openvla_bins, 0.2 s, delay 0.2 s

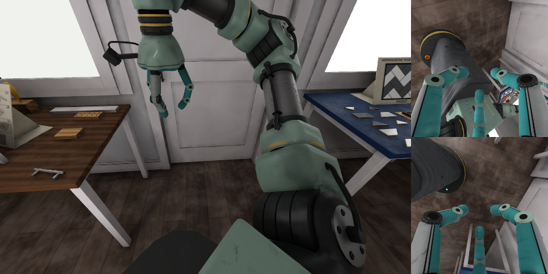R -92 -78 384, -1 79 62, 15 -61 78, 45, tips 0 -31 147, 26 15 147, -26 15 147. L -446 193 101, 38 38 84, -40 -75 52, 46, tips 0 31 146, 27 -15 146, -27 -16 146. Base. Head -48 38. Camera 513, 0 -79 -62

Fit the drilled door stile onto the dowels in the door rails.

128 128 129 128 128 128 82 128 128 128 128 128 128 128 128 128 128 128 128 128 128 128 82 128 128 128 128 128 128 128 128 128 149 125 122 128 128
